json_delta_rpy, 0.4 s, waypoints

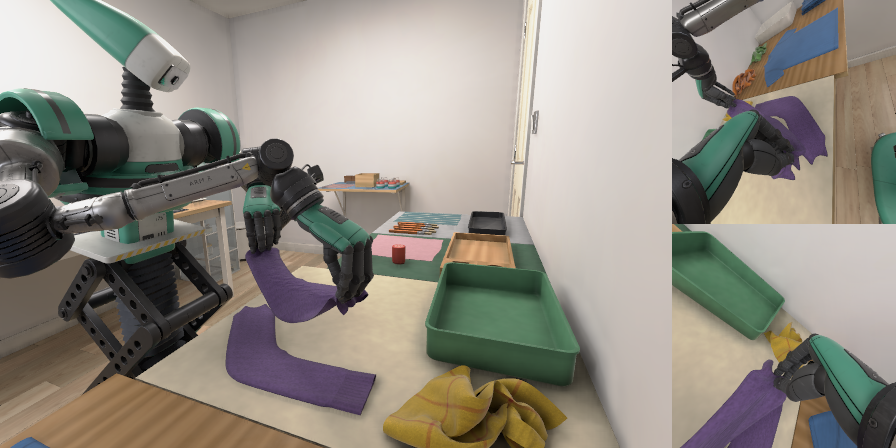R 620 -114 137, 1 0 -100, 100 5 1, 0, tips 15 37 125, 22 51 126, 5 50 125, -12 47 122, -28 49 109. L 341 19 140, 0 -2 -100, -58 82 -2, 0, tips 15 -38 125, 21 -50 126, 3 -47 124, -12 -47 122, -28 -49 109. Base. Camera 813 -562 352, -42 88 -22, 91 42 -4

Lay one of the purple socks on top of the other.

{"right": {"position": {"x": -27.2, "y": -126.3, "z": -20.0}, "rotation": {"roll": -0.1, "pitch": 0.3, "yaw": 0.1}, "thumb": {"thumb_x": 3.3, "thumb_y": 32.3, "thumb_z": -15.6}, "index": {"index_x": -2.9, "index_y": -17.8, "index_z": -8.5}, "middle": {"middle_x": 0.1, "middle_y": -7.4, "middle_z": -4.0}, "ring": {"ring_x": 0.0, "ring_y": 0.4, "ring_z": 0.0}, "little": {"little_x": 0.5, "little_y": 0.4, "little_z": 0.0}}, "left": {"position": {"x": -28.8, "y": -127.1, "z": -18.0}, "rotation": {"roll": -0.4, "pitch": 0.1, "yaw": -0.1}, "thumb": {"thumb_x": 3.4, "thumb_y": -33.4, "thumb_z": -15.9}, "index": {"index_x": -2.7, "index_y": 19.6, "index_z": -9.0}, "middle": {"middle_x": 1.5, "middle_y": 7.0, "middle_z": -4.1}, "ring": {"ring_x": 0.0, "ring_y": -0.7, "ring_z": 0.0}, "little": {"little_x": 0.1, "little_y": 0.0, "little_z": 0.0}}, "base": {"forward": 0.0, "left": -0.1, "turn_left": 0.0}}
